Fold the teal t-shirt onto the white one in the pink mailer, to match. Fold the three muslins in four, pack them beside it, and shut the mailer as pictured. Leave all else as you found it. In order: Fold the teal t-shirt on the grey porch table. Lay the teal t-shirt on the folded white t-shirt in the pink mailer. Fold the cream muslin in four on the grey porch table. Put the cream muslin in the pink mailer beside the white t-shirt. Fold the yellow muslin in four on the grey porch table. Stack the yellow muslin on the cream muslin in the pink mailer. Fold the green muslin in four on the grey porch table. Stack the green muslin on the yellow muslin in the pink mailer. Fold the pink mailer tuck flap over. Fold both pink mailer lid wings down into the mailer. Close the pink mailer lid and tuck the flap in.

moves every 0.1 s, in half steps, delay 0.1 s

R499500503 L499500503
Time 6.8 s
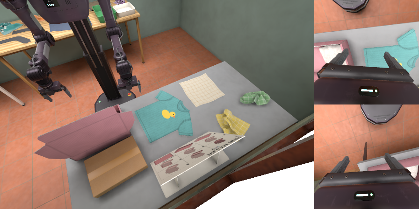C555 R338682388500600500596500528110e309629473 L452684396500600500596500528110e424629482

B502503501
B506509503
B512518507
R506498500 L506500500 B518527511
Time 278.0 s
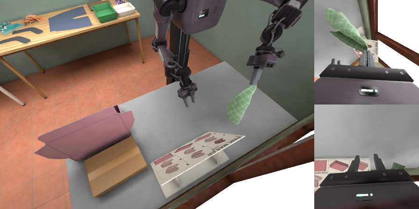C555 R548688374528591468580496560043e501644471 L609629360479573435513436424002e674586460

R522496503486478490500 L517496513501468504500
R522496503486480492500 L517498513501470504500
R520498503488480491500 L517498511501472504500
R522496503488480491500 L519498510501472504500
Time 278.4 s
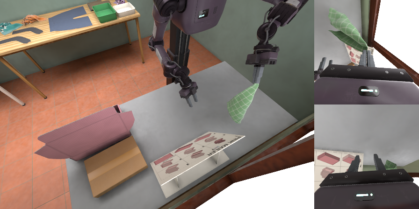C555 R553687375539585465569498573043e495643471 L613629363493573432533437429002e674586459

R522494503490482491500e499500498 L517498511501472504500
R522496503490484491500 L515498512502472506500
R522496503490484491503 L515498512502474506500
R522496503493484492500 L516500509499476504500
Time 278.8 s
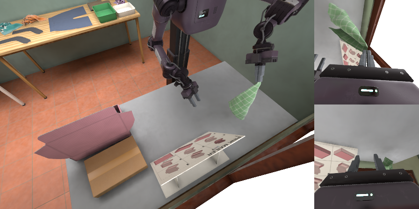C555 R558686375550579465558500582043e494642471 L617629365504574433550440437002e672585457

R523494500495486491500 L516500509498474505500e494484489
R523494500494486489500 L515500512498472507500e495468487
R524494502494484489500 L515498512498470507500e491464482
R528492500494484489500 L515500512498470507500e491466482
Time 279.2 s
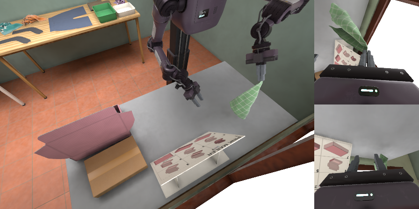C555 R564685375559574468548500588046e493643469 L621629367515574434564442450002e671582455

R530492500493484488500 L517500511498468507500e491466480
R530492502495482487500e504506477 L519500510496468508500e487466481
R529492502495482487500 L517502511496468508500e485466478
R528492500496484489500 L515502512497466510500e481460482
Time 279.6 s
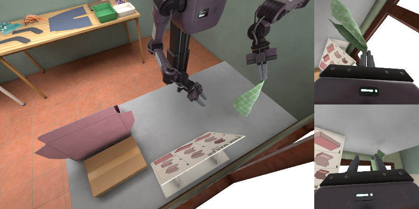C555 R570684375570566473536500593046e494644464 L625629369526573437577445468002e669574451

R529492498496484489503 L514498510497466510500e477448478
R530492500497484486500 L516500509496468508500e477440483
R528492500497484486500 L516500509496468508500e475446484
R526492501496486489500 L515500512496470508500e476454487
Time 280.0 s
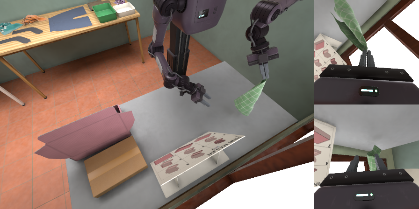C555 R577682374579558481524500597049e495646458 L628629370536574443586450490002e664563447

R525492499497486491500 L512500510496472508500e477458489
R523494500498488490500 L512500509496474508500e477466489
R520494501498490490500 L512500509496476506500e479474490
R518494502499490492500 L509500507496480506500e483478494
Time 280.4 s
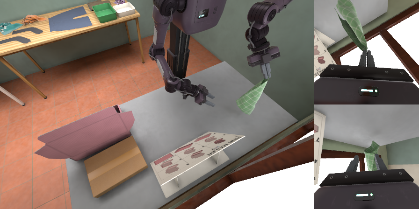C555 R582681374585552488514500599049e496647452 L631630372543574449589455510002e659554444

R517494500498492494500 L507500508498482505500e483482494
R513496502498494494500 L506500506499486503500e485484495
R509496501501494496500 L504500505499490503500e490488497
hold
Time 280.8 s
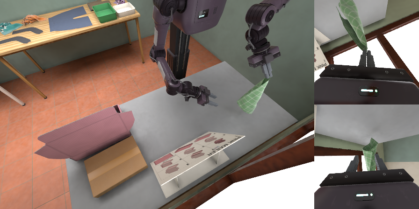C555 R586680374588547492509500600049e497647448 L633630373547575453588458521002e655550442

R501498502499500498500 L501500502498498501500
hold
L499498504
hold
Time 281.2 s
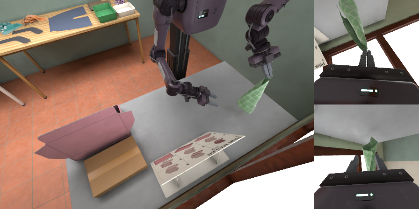C555 R586680374588546493508500600049e498647447 L633630373548575454588459523002e655549442

hold
hold
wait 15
R508500505500506500500
R515500507500514500500
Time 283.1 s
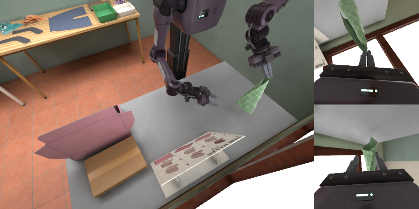C555 R586680374588547493508500600049e498647447 L633630373547575454588459523002e655549442

R519498510497520499500
R521498511497522499500
R526498512499526496500
R528498511499528496497
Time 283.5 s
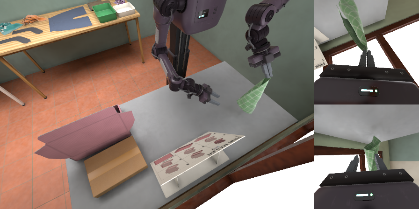C555 R590680375587546481521501598049e501647458 L633630373548575454588459523002e655549442

R528500511497530499500
R526498512497530499500e527480569
R514498510497520499500e498488535
Re474498499
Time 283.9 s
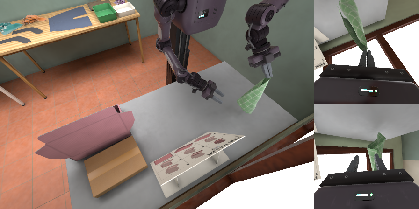C555 R596680378581544462542501591046e508644473 L633630373547575454588459523002e655549442

R498500501e466504483
R507500502499508498500e483498500
R521498510499522498500e512488532
R524498513499524498500e512488532
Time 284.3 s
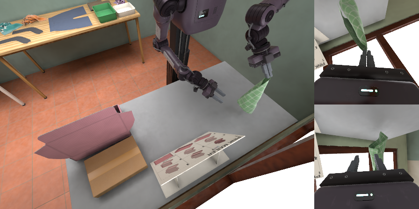C555 R597680378579543457547502588046e503643473 L633630373548575454588458523002e655549442

Re489498504
R501500504500504500500e472506482
R500500500499504498500e474506482
R512498504499516498500e508496510
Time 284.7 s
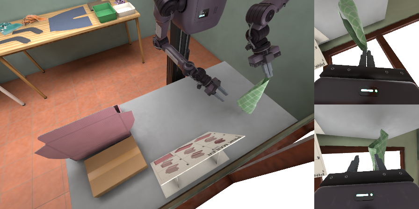C555 R600680380574543448556501583046e501642475 L633630373547575454588459523002e655549442

R524498513497526499500e538490533
R519498512497518499500e521494518
R506500506500506500500e490504489
R498500501500502500497e475508473
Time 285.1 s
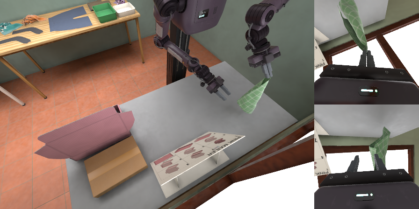C555 R604680381568541439567502575046e504641478 L633630373547575454588459523002e655549442

R503500503499510498500e497504491
R520498508499522498500e531498510
R524498513499522498500e529502504
Re501508485
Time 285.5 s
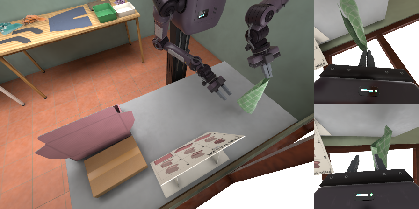C555 R606680381562540433573501568046e504642476 L633630373548575454588458523002e655549442

Re482510473
R500500500500506500500e492506477
R513500506499516498500e528502496
R521498511497520499500e540502500
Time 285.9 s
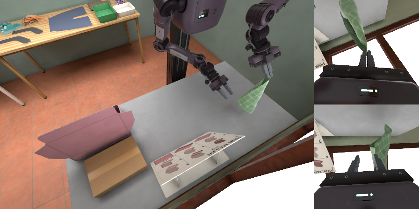C555 R607680382558540429577501563043e504644472 L633630373547575454588459523002e655549442

R514498510498514501500e517506483
R503498503500504500500e493510469
R500498500499504498500e494510472 L496500499
R508500505499512498500e524504491
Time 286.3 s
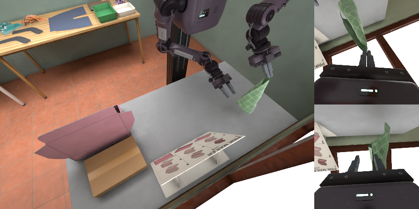C555 R611680384551539423583501556043e507645469 L634630373547575454588459523002e655549442

R516500509499516498500e538500495
R514498508500512500500e522504479
R503498503500504500500e501508468
R498500501500502500497e497508469
